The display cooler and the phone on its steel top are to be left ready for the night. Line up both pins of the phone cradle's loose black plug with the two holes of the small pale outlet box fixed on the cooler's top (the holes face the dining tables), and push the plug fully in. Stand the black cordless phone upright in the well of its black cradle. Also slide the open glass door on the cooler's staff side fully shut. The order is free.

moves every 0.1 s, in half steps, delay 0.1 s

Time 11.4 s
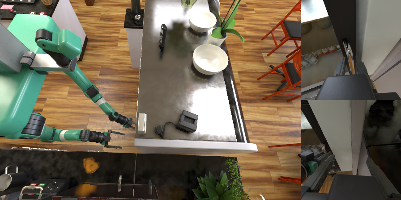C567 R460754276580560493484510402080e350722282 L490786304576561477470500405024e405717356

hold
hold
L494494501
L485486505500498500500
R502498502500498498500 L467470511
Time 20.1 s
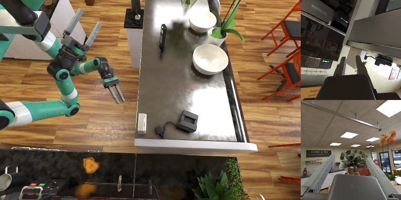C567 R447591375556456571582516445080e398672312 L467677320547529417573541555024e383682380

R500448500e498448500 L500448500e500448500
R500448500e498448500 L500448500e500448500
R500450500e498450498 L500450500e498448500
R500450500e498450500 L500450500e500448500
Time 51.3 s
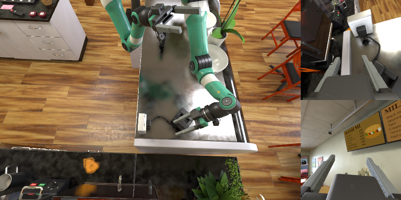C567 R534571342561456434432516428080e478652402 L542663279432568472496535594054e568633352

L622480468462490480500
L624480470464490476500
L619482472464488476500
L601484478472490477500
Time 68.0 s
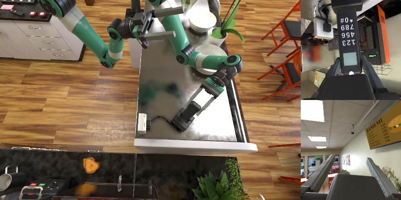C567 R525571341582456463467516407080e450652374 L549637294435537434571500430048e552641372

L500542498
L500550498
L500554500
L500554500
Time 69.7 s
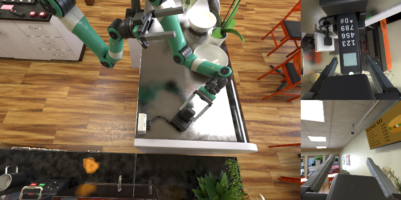C567 R526571341582456463467516407080e450652374 L549655294434537434571500429076e549645375

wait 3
L504496504
L509494509
L516488516
L520484520
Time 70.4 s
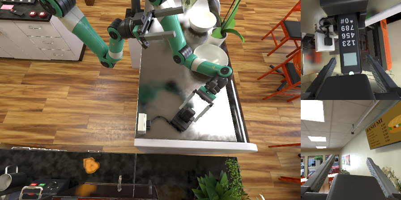C567 R526571341582456463467516407080e450652374 L550655295434537434571500429076e550645376

L524480523
L524480525
L526480525
L526478525
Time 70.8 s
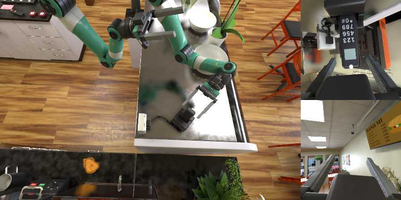C567 R526571341582456463467516407080e450652374 L554651299434537434571500429076e552644377

L526478525
L526476525
L524476525
L524472523
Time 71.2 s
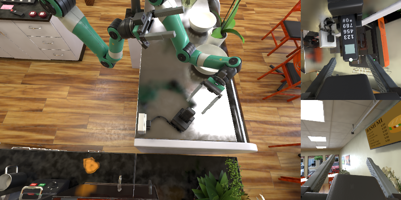C567 R526571341582456463467516407080e450652374 L558648303434537434571500429076e555642379

L522470520
L520468520
L520468520
L518468520
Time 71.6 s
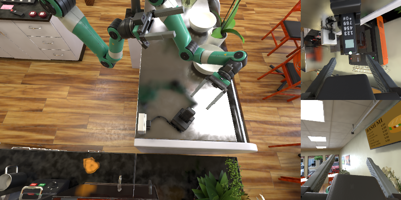C567 R526571341582456463467516407080e450652374 L562642307434537434571500429076e558640379

L518472518
L513478513
L507488509502502500500
hold
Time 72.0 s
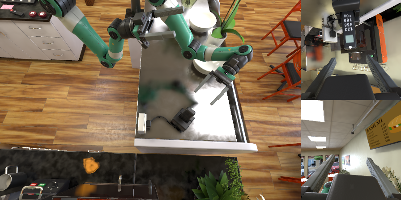C567 R526571341582456463467516407080e450652374 L565638310434537434571500429076e561639380

L500498500
L500500500500500500500
hold
hold
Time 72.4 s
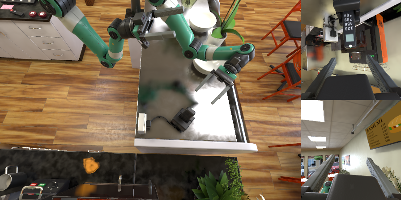C567 R526571341582456463467516407080e450652374 L565637310434538435570500429076e561638379

hold
hold
hold
hold
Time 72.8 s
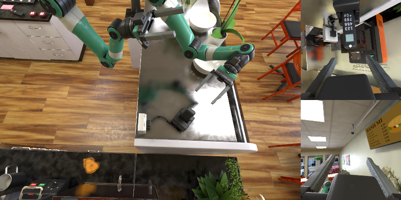C567 R526571341582456463467516407080e450652374 L565637310434538435570500429076e561638380

hold
hold
hold
hold
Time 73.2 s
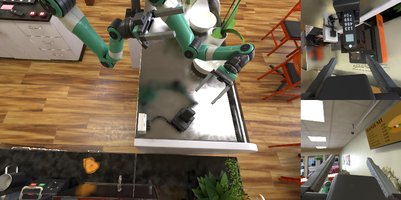C567 R526571341582456463467516407080e450652374 L565637310434538435570500429076e561638380

done
